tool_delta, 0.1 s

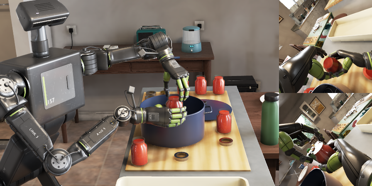R 115 610 1562, 70 9 71, 71 0 -70, 50, tips 16 13 124, 20 79 125, 4 79 125, -13 80 122, -28 83 109. L 107 557 1555, -1 100 -3, -63 2 78, 64, tips 16 -8 124, 23 -88 125, 6 -87 125, -10 -41 60, -22 -40 54. Base. Camera 1634, -2 33 94, 100 5 0

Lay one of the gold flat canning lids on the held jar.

R501499500500500500485t501535492i500481497m500488497r501493499l501498500 L498504487500500500497t499499500i500503500m500502501r500500504l500500502
